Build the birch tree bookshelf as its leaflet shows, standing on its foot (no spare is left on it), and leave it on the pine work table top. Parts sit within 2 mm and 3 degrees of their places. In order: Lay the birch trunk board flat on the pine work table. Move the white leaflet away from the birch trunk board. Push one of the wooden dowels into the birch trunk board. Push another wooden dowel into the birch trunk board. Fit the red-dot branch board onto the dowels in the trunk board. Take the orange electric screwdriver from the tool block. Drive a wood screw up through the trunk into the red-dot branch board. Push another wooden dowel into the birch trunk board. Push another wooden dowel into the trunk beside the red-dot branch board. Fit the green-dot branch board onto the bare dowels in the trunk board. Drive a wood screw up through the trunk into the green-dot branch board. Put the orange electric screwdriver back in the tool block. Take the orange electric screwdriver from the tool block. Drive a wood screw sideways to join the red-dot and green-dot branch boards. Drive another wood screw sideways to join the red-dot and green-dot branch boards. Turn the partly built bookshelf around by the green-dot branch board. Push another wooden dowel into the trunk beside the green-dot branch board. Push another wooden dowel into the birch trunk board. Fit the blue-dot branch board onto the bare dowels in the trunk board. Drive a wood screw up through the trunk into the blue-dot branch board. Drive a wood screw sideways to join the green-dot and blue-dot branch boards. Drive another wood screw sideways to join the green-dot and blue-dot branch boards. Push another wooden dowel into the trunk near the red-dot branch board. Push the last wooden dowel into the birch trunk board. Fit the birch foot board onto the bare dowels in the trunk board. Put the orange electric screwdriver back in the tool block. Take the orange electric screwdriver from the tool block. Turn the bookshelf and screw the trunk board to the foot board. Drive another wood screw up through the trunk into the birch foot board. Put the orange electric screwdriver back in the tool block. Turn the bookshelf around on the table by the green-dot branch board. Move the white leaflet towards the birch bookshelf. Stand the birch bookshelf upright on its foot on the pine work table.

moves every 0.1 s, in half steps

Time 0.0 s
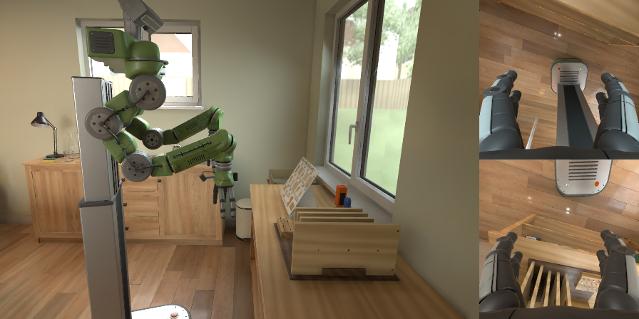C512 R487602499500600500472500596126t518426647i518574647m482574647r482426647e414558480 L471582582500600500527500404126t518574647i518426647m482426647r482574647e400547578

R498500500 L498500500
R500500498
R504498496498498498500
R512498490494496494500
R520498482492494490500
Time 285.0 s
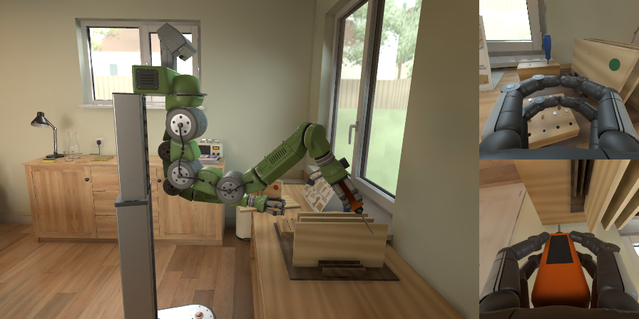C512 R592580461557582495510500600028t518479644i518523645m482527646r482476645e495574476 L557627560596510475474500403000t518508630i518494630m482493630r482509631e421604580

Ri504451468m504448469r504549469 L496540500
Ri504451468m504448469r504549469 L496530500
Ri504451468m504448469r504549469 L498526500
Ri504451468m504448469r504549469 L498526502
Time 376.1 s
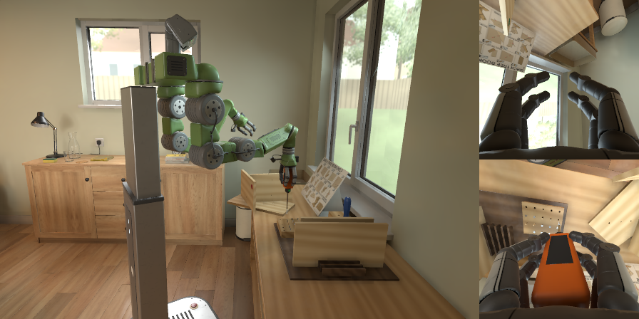C512 R562602583503600501483499599028t518479644i518523645m482527646r482476645e502551533 L518550692557564551433500574030t519523646i518477646m482477646r482523646e447567621

R500496492496498498500i504451468m504448469r504549469 L504484490496496496500
R502494482488494494500i504451469m504448469r504549469 L514464480488492492500
R504494472480488488500i504451469m504448469r504549469 L524444470482488488500
R506494466476484486500i504451468m504448469r504549469 L530428462478484484500
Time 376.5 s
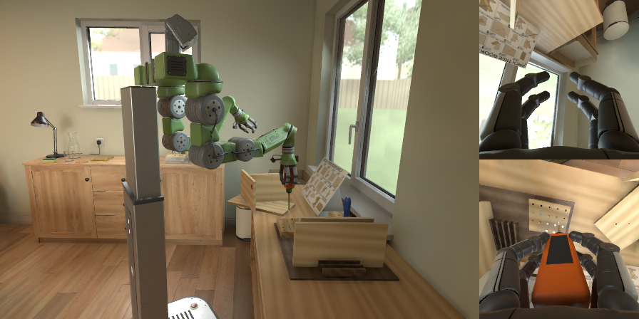C512 R563601580507600494479508597028t518479644i518523645m482527646r482476645e501551533 L521544689558565549429509570030t519523646i518477646m482477646r482523646e450562622

R510492462474482484500i504451468m504448469r504549469 L536420456474482482500
R510490462472482484500i504451468m504448469r504549469 L536420454472482482500
R510490462470482486500t500535480i504451468m504448469r504549469 L536424452472480484500
R512488462468482486500i504451468m504448469r504549469 L536428450470480484500
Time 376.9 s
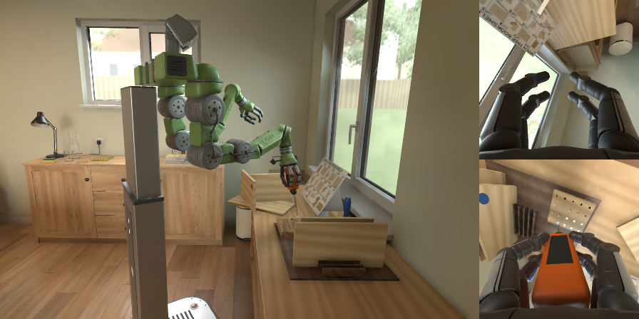C512 R566600571520595476468530590028t518479644i518523645m482527646r482476645e499554534 L529528680559567545423531556030t519523646i518477646m482477646r482523646e458549623

R514484464468482486500i504451469m504448469r504549469 L536432450470480484500
R514482466468484486500i504451468m504448469r504549468 L536436448472480484500
R514482468468484488500i504451468m504448469r504549469 L536440446472480484500
R514482470468484488500i504451468m504448469r504549469 L536444446472480484500
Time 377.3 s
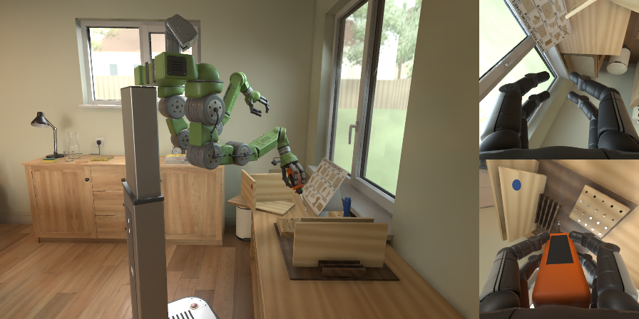C512 R569597565531586460463550578028t518479644i518523645m482527646r482476645e497556535 L537516670561569540421548538030t519523646i518477646m482477646r482523646e464535620

R514480470468484490500i504451468m504448469r504549469 L534446446470480484500
R514478472468484490500i504451468m504448469r504549469 L534450442470480484500
R514476474466484490500i504451468m504448469r504549469 L534452440470480486500
R514474476466486490500i504451468m504448469r504549469 L534454440472480486500
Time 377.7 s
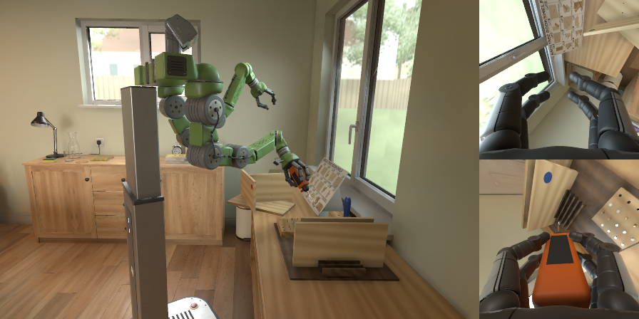C512 R573593559543572445459569559028t518479644i518523645m482527646r482476645e496559536 L545506659563570534423562514030t519523646i518477646m482477646r482523646e468524616

R512474478466486490500i504451468m504448469r504549469 L532452440472480486500
R512472480466486490500i504451468m504448469r504549469 L530456438470480488500e524456480
R510472484466488492500i504451468m504448469r504549469e496516504 L528454436470480488500
R510470486466488492500i504451468m504448469r504549469 L528454434470478488500
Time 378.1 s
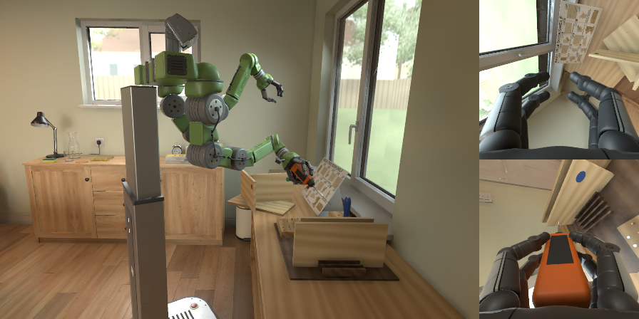C512 R577586554554551433459585533028t518479644i518523645m482527646r482476645e494562536 L553495644564571528429569485030t519523646i518477646m482477646r482523646e472514611

R508468488464490492500i504451468m504448469r504549469 L526452434470478488500
R506466490464490490500i504451468m504448469r504549469 L524450432470480490500
R502466492464490492500i504451468m504448469r504549469 L520450430470480490500
R498464494464490492500i504451468m504448469r504549469 L518448430470478490500
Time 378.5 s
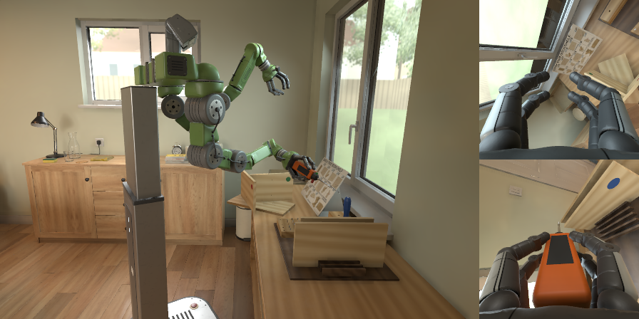C512 R579579551561529427463593506028t518479644i518523645m482527646r482476645e493565536 L559485630565572522439568459030t519523646i518477646m482477646r482523646e475502605

R496460498464492492500i504451468m504448469r504549469 L516446428468478490500
R494458500464494492500i504451468m504448469r504549469e498504502 L514446428468480492500e516450474
R492456504464494492500i504451468m504448469r504549469 L512448428470480492500
R488456506464494490500i504451468m504448469r504549469 L512448428470478492500
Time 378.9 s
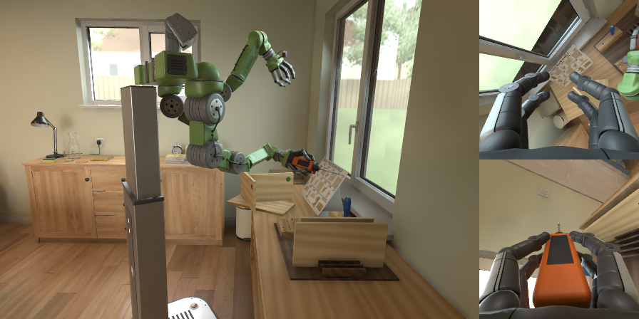C512 R579570552566506425468593480028t518479644i518523645m482527646r482476645e491566536 L563474615566573516451559436030t519523646i518477646m482477646r482523646e477491598

R488468506474496492500i504451468m504448469r504549469 L506462444476484494500e518472478
R492484502488498496500i504451468m504448469r504549469 L500480472
Ri504451468m504448469r504549469 L496496494498498498500
Ri504451468m504448469r504549469 L496500502
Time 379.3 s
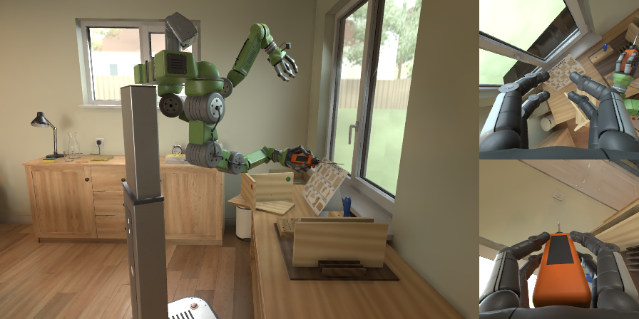C512 R578566552568495427472591468028t518479644i518523645m482527646r482476645e490566535 L565470608567573514458553426030t519523646i518477646m482477646r482523646e479487595

Ri504451468m504448469r504549469
R498496500i504451468m504448469r504549469
Ri504451468m504448469r504549469
Ri504451468m504448469r504549469
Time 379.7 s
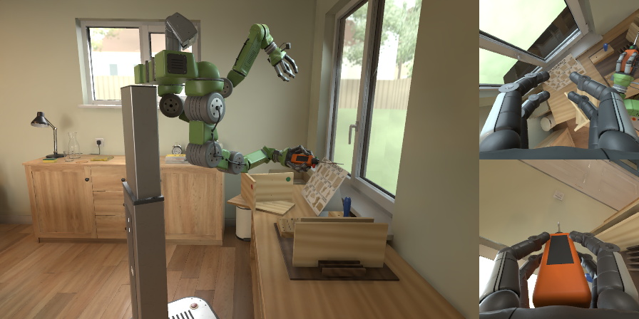C512 R578566553568495427472591468028t518479644i518523645m482527646r482476645e490566536 L565469608567573514458553426030t519523646i518477646m482477646r482523646e479487595

Ri504451468m504448469r504549469 L492498500
Ri504451468m504448469r504549469
Ri504451468m504448469r504549469
Ri504451468m504448469r504549469
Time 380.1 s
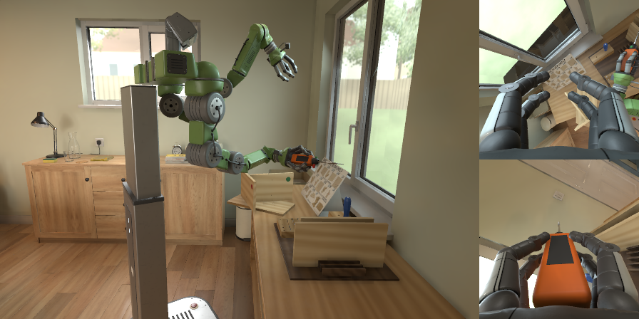C512 R578566553568495427472591468028t518479644i518523645m482527646r482476645e490566536 L564469608567573514458553426030t519523646i518477646m482477646r482523646e479487595

Ri504451468m504448469r504549469
R496492500496500500500i504451468m504448469r504549469 L496494492496498500500
R488476506484500496500i504451468m504448469r504549469 L500478464486490498500
R480460512472498492500i504451468m504448469r504549469 L504460436476482496500
R474452514466498490500t499534481i504451468m504448469r504549469 L502454424470480496500
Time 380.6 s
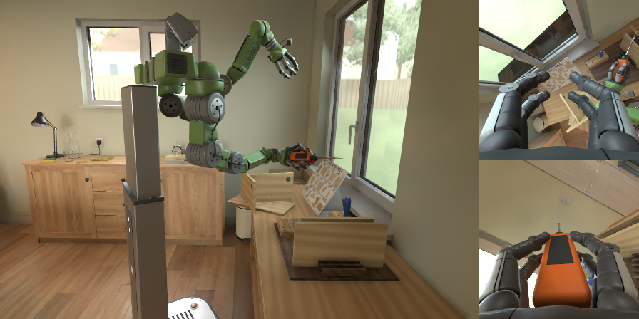C512 R576561554568485428475587458028t518479644i518523645m482527646r482476645e490566535 L565466602567573512464546419030t519523646i518477646m482477646r482523646e478482592

R470452514464500490500i504451468m504448469r504549469 L500456420468478494500
R466452520462500490500i504451468m504448469r504549469 L498458422468478494500
R464450526462500488500i504451468m504448469r504549469 L498462424468478496500
R460452528464502488500i504451468m504448469r504549469 L496464424468478498500
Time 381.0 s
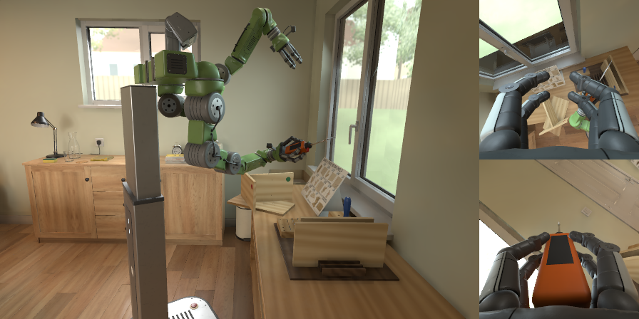C512 R570551558566462435481575436028t518479644i518523645m482527646r482476645e487566534 L566457585567574506479526406030t519523646i518477646m482477646r482523646e476472585

R456456530466504488500i504451468m504448469r504549469 L496468424470478498500
R452456532466504486500i504451468m504448469r504549469 L494470428472480498500
R450460532464506484500i504451468m504448469r504549469 L494474434474482498500
R446460534464506484500i504451468m504448469r504549469 L492480450480488498500
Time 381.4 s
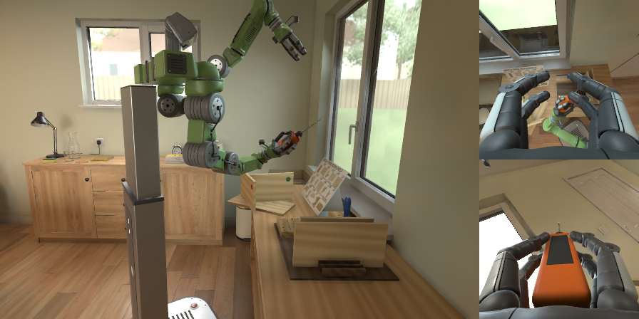C512 R560542565559440446485558420028t518479644i518523645m482527646r482476645e485566534 L566451569567574501494506400030t519523646i518477646m482477646r482523646e475464579

R442464538466506484500i504451468m504448469r504549469 L494488470486492498500
R438470540468506482500i504451468m504448469r504549469 L494494488
R436474542468508480500i504451468m504448469r504549469 L496496498
R434480542468510480500i504451468m504448469r504549469
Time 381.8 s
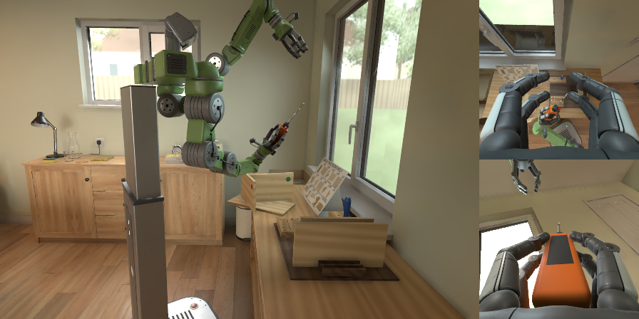C512 R547535574548422460487539409028t518479644i518523645m482527646r482476645e483565533 L566449565568573499498500400030t519523646i518477646m482477646r482523646e475463577

R434484542468510480500i504451468m504448469r504549469
R430488542470510478500i504451468m504448469r504549469
R428494542472510476500i504451468m504448469r504549469
R424500542472510476500i504451468m504448469r504549469
